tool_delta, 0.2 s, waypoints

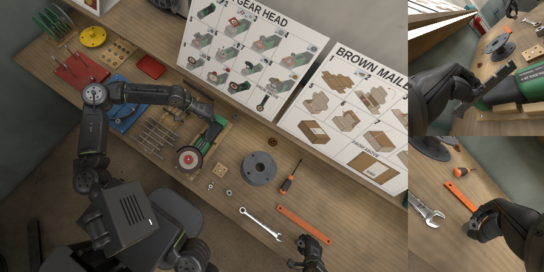R 404 960 -107, 0 100 0, 50 0 87, 17, tips 13 24 104, 21 54 105, 6 53 105, -8 36 47, -18 35 42. L 38 898 399, 27 96 -6, -94 28 21, 0, tips 13 -34 104, 20 -45 105, 6 -45 105, -8 -35 47, -19 -35 43. Base. Camera 1013, 2 94 34, 100 -2 0

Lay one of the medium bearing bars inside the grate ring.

R500500500500500500485t501521493i498490497m499489496r500500500l500500500 L490549486478496485501t506465476i496519489m497521486r500500500l500500500 B500500500
